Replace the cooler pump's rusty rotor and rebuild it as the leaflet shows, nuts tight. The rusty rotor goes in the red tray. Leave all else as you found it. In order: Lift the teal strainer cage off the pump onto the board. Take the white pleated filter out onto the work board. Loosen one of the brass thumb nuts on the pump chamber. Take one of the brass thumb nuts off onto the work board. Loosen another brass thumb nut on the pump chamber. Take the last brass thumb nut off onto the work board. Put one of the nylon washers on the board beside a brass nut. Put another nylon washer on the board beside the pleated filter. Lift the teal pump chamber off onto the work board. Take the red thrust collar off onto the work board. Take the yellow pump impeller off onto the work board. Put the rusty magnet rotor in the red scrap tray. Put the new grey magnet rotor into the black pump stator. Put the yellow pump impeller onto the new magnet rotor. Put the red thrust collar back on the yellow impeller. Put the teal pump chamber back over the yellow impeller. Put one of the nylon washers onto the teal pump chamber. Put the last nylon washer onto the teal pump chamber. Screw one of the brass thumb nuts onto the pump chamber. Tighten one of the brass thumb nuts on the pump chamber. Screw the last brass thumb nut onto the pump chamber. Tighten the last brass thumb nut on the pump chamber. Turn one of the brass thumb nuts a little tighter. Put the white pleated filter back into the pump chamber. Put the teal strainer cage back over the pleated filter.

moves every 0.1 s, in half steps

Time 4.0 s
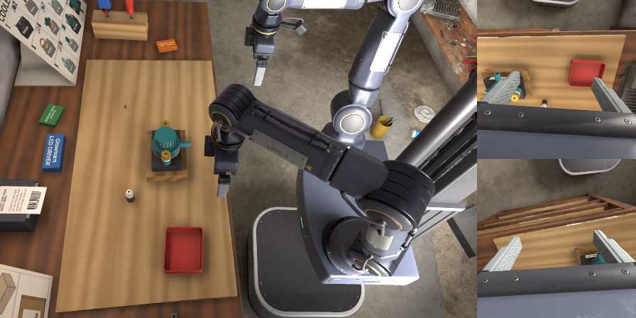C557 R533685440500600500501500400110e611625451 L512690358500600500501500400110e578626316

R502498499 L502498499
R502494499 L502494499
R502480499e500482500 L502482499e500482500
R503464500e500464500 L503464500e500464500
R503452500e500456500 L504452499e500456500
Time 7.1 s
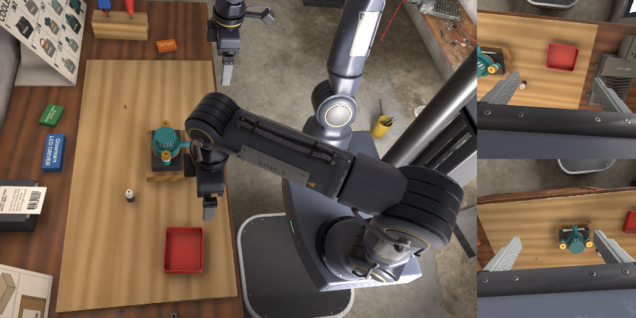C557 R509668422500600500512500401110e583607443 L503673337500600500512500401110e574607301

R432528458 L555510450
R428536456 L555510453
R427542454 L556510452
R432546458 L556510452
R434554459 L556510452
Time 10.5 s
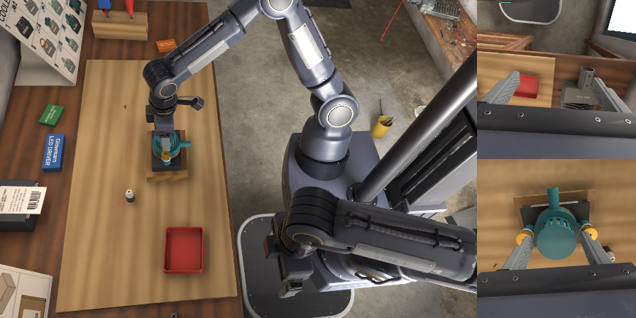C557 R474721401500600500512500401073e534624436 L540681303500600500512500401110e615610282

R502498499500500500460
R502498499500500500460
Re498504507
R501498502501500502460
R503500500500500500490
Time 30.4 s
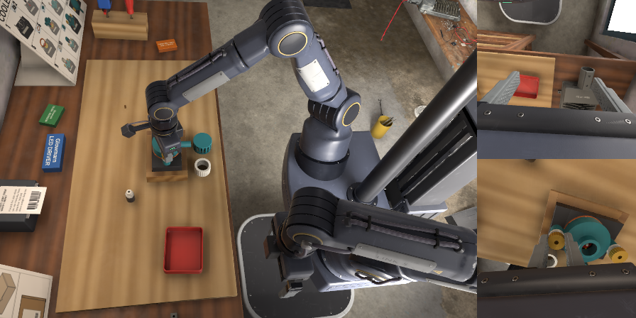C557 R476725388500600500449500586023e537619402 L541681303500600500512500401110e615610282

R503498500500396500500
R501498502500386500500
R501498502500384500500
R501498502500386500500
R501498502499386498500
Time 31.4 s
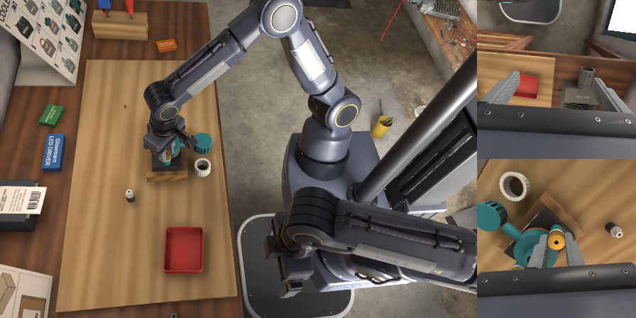C557 R476725388500600500455500411023e533622419 L541681303500600500512500401110e615610282

R501498502500384500500
R501498502500386500500
R501498502500386500500
R501498502500384500500
R501498502500386500500
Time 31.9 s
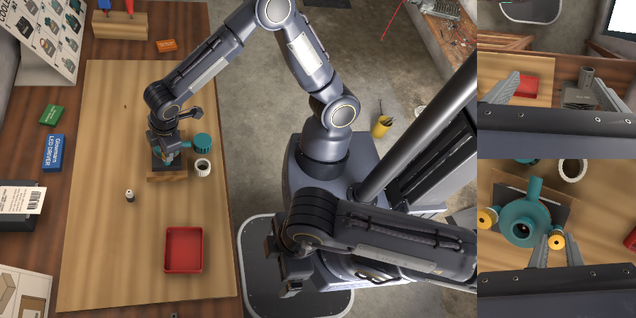C557 R476724388500600500560500420023e531625427 L541681303500600500512500401110e615610282

R500498500500388500500e486518530
R500498500500386500500
R501498502500386500500
R503498500500386500500
R503498500500386500500
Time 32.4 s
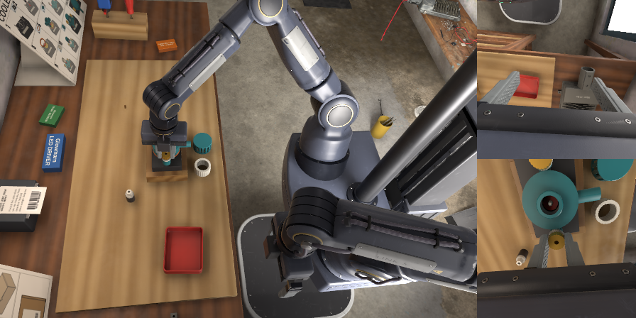C557 R476724388500600500600500504023e528629435 L541681303500600500512500401110e615610282

R503498500500384500500
R503498500500384500500
R503498500500384500500
R503498500500384500500e488528526
R503498500500384500500
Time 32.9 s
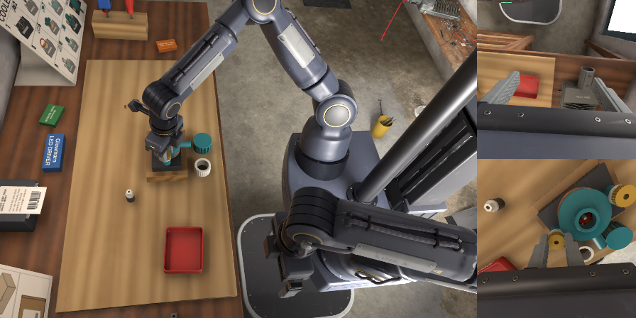C557 R476724388500600500532500595023e525635441 L541681303500600500512500401110e615610282

R503498500500384500500e487532524
R503498500500384500500
R501498502500386500500
R501498502500412500510
R501498502500458500500
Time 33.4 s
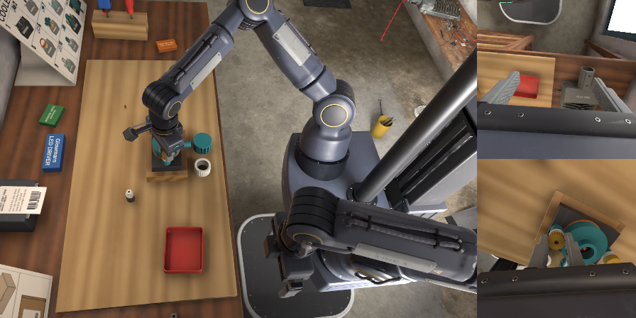C557 R476724388500600500436500577023e523642446 L541681303500600500512500401110e615610282

hold
hold
hold
R503498500500500500500
R502498499500526500500e499502498
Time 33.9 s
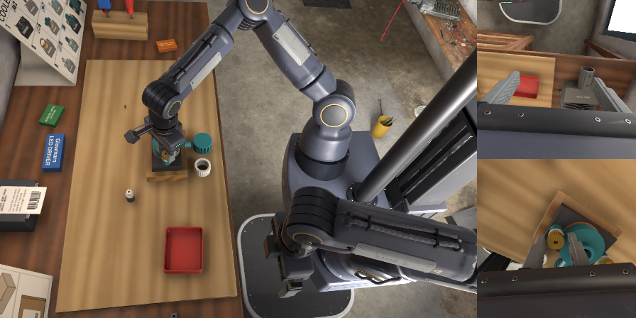C557 R476724389500600500432500574033e523642447 L541681303500600500512500401110e615610282

R502498499500574500500
R502500499500606500500
R503498500500614500500
R503498500500616500500
R503498500500614500500
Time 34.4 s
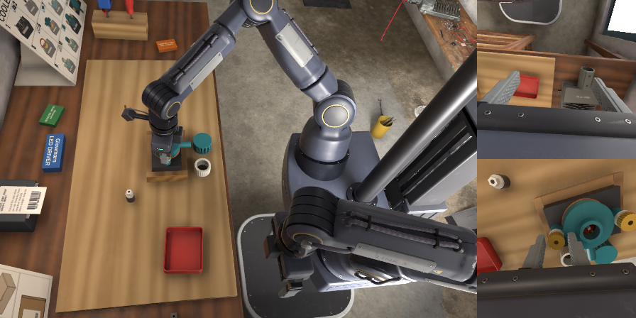C557 R476724388500600500518500598033e525637442 L541681303500600500512500401110e615611282

R503498500500614500500e507482484
R503498500500618500500
R500498500500616500500
R500498500500616500500
R501498502500618500500
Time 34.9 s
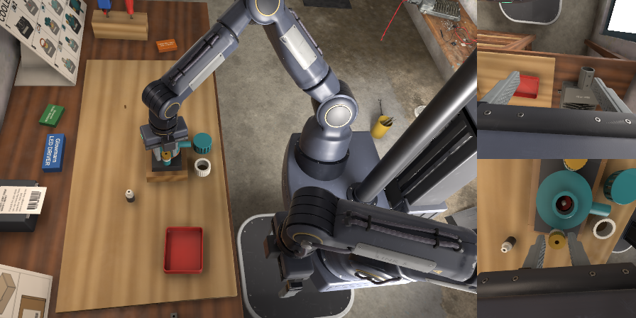C557 R476724388500600500596500529033e527631437 L541681303500600500512500401110e615610282

R503498500500616500500
R503500500500614500500
R503498500500616500500
R503498500500616500500e506488479
R503498500500614500500
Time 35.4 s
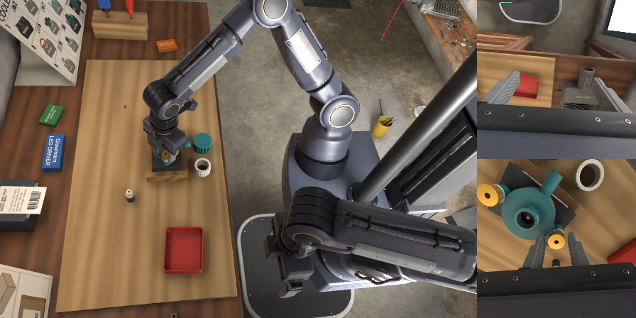C557 R476724388500600500568500427033e530626430 L541681303500600500512500401110e615610282

R501500502500616500500
R500498500500616500500
R502498499500614500500
R503498500500614500500
R501498502500614500500
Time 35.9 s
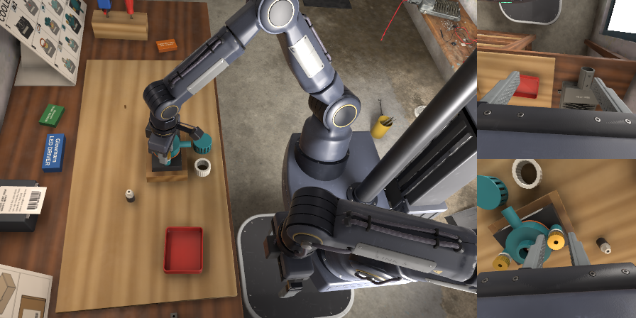C557 R476724388500600500466500406033e532623422 L541681303500600500512500401110e615610282

R501498502500616500500
R503500500500616500500
R503500500500616500500
R503498500500614500500e506494474
R501498502500614500500
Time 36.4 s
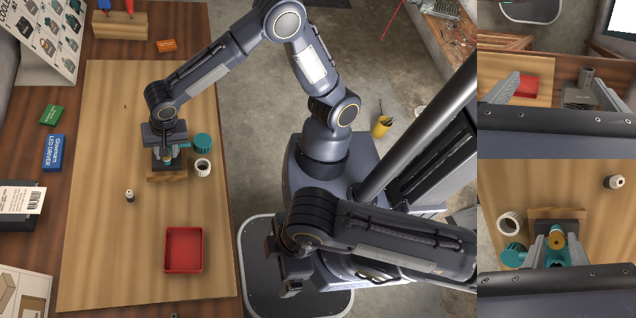C557 R476724388500600500401500489033e535620413 L541681303500600500512500401110e615610282

R501500502500614500500
R502498499501616502500
R503498500501616502500
R504500502500616500500e511500451
R501500502500590500500e511502446
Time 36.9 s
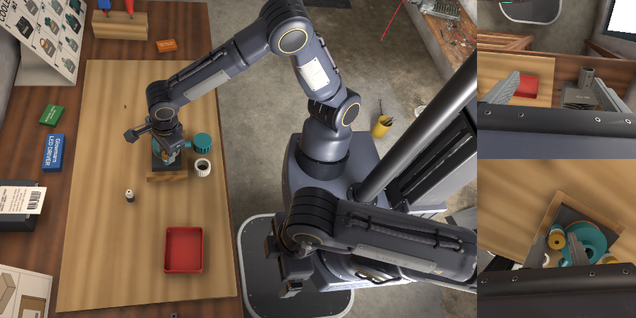C557 R476724388500600500446500584033e537619402 L541681303500600500512500401110e615610282

R500498500500542500500
R501498502500510500500
hold
hold
hold
R503498500500500500466
